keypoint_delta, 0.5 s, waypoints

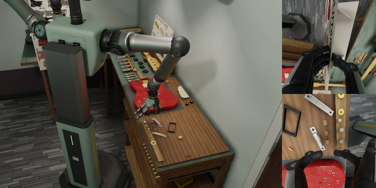R 90 1040 1208, -1 100 0, -96 -1 -27, 26, tips 0 -25 129, 23 101 130, 0 19 131, -23 102 129. L -600 720 1793, -3 100 7, -42 -8 91, 0, tips 0 9 144, 23 -6 146, 0 -6 146, -23 -6 146. Base. Camera 1122, 1 59 81, 100 -2 0

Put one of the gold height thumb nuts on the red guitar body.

R479534404493500499509500503t500504500i500499500m500495498r500499502 L500499500500500499500500499t500479488i500515492m500514493r500514493 B500500500
